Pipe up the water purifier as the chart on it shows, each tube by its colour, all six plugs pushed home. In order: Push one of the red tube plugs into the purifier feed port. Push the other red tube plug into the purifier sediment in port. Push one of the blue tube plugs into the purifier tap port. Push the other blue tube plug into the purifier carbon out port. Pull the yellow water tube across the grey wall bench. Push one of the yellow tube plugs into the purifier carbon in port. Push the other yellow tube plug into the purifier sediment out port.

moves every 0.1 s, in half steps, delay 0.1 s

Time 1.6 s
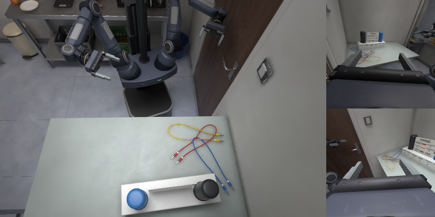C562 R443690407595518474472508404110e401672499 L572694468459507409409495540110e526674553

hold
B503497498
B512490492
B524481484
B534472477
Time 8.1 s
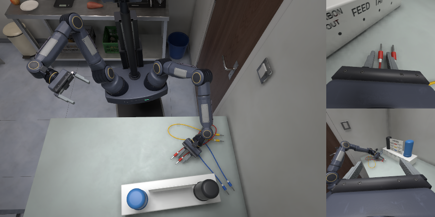C562 R408690372589518459457508410110e382672469 L532784315438558446434500575033e558708412

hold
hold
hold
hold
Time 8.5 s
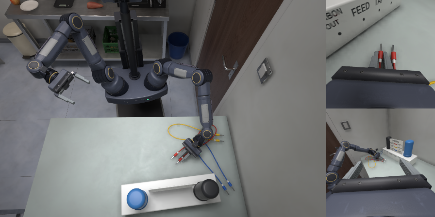C562 R408690372589518459457508410110e382672469 L532784315438558446434500575013e558708412

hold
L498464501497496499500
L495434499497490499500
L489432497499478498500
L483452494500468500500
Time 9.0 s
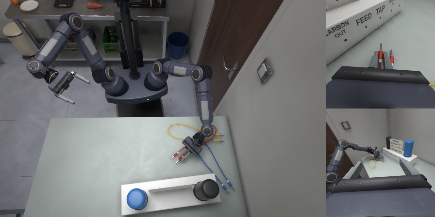C562 R408690372589518459457508410110e382672469 L531775315443557441428501570015e555700416

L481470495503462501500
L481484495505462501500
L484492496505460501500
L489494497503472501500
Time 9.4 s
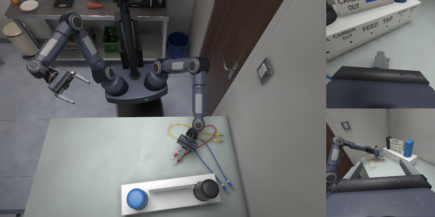C562 R408690372589518459457508410110e382672469 L527771313461559429412498547000e550692420

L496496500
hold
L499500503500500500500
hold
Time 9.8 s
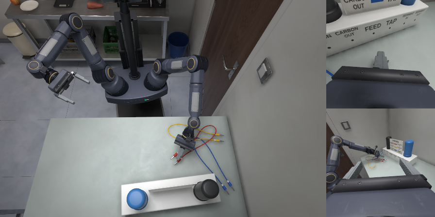C562 R408690371589518459457508410110e382672469 L527771313465559427409498542000e549691420

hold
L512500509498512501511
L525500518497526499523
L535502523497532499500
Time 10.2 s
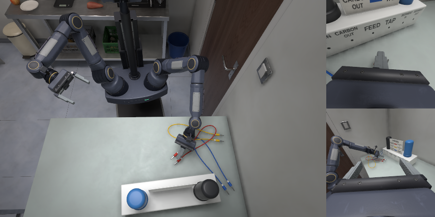C562 R408690371589518459457508410110e382672469 L529771315459559430413499550000e551692421

L533502525497534499531
L530502524497530499500
L524500521498524501500
L513500513498514501500
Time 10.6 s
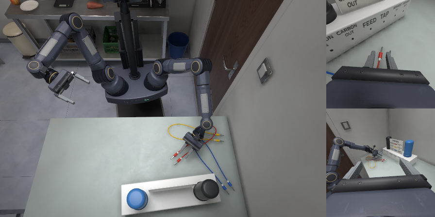C562 R408690372589518459457508410110e382672469 L535771319446558439425500566031e555695421

L505498504
L498498501500502500500
hold
hold
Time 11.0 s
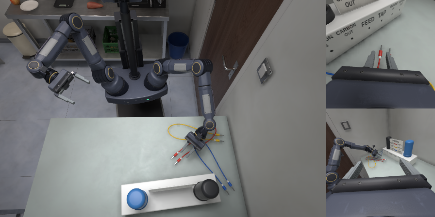C562 R408690372589518459457508410110e382672469 L536771320443557441428500569031e557697420

L490520492500506500500
L480542482500512500500
L474550476500512500500
L474542476
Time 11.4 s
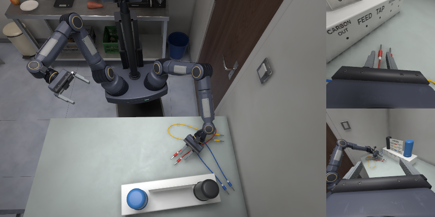C562 R409690371589518459457508410110e382672469 L533779316439557445433500574031e557703414

L482534485500502500500
L490526494
L497514499
hold
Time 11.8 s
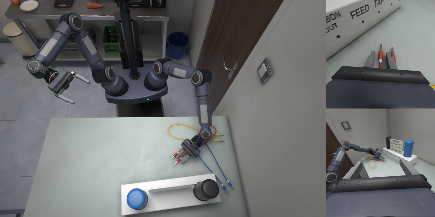C562 R408690372589518459457508410110e382672469 L530785314439557446433499575031e557708411

hold
L499498503499500498469
hold
hold
hold
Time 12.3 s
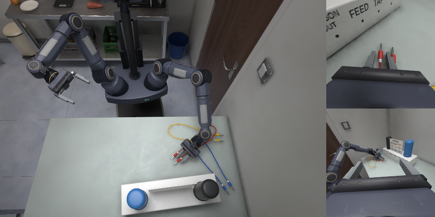C562 R408690372589518459457508410110e382672469 L530785314439558445433500575016e557707411

hold
hold
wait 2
L498466501500496500500
L497434499500490500500
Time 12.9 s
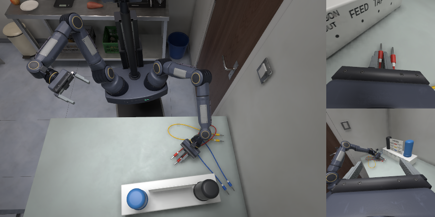C562 R408690371589518459457508410110e382672469 L530784314439558445433500574013e556706411

L492432498500478500500
L486452497502468499500
L484472496502464499500
L485484498502462499500
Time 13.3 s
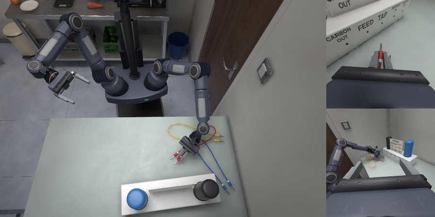C562 R408690372589518459457508410110e382672469 L528772313450558436421500561013e551695417

L486492499502460499500
L486492499502460499500
L485494498503462498500
L487494498503462498500
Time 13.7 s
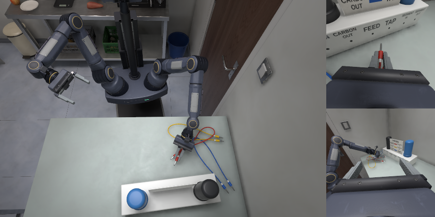C562 R408690372589518459457508410110e382672469 L525771312471560425407500536013e546689420

L486494499502460499500
L487494501502460499500
L488500495502462499500
L489508490502462499500
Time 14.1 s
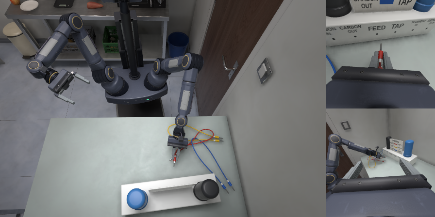C562 R408690372589518459457508410110e382672469 L522770312493561421400500509013e538685418

L494524482502470499500e454508462
L499532475502478499500e466520458
L500524481
hold
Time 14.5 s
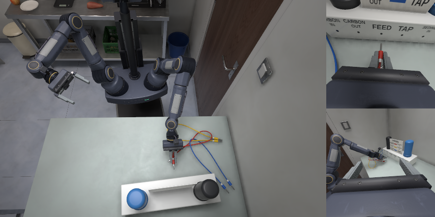C562 R408690371589518459457508410110e382672469 L521775307509562422401500489013e531688411

hold
hold
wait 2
L503498501
hold
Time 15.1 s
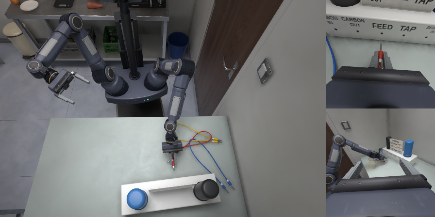C562 R408690371589518459457508410110e382672469 L521775307509562422401500489013e531688411

hold
hold
L502500485501498502500
L504500467
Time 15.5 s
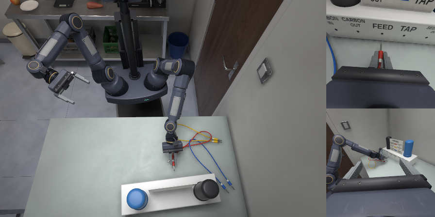C562 R408690372589518459457508410110e382672469 L521775307509562422401500488013e531688411

L503498461
L503496466
L501496474
L502496480
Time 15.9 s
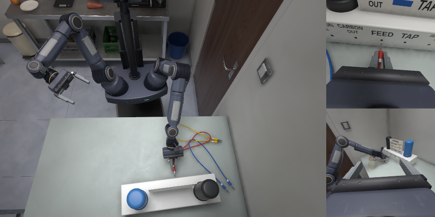C562 R408690371589518459457508410110e382672469 L522776298509563423401500488013e526691405

L502498485
L503498486
hold
hold
